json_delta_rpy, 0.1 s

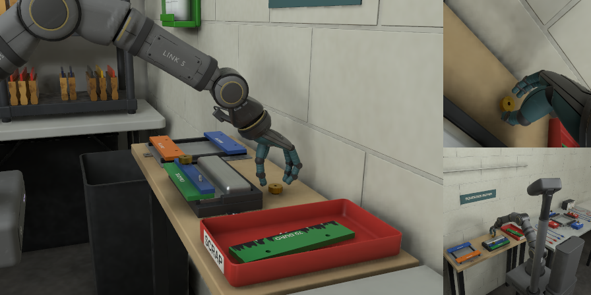R 649 -65 30, -1 -1 -100, 100 -3 -1, 38, tips 13 14 104, 19 65 105, 5 65 105. Base. Camera 245 -834 342, 34 90 -27, 94 -35 0

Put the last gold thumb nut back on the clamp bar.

{"arm": {"position": {"x": -0.1, "y": 0.6, "z": -3.0}}}
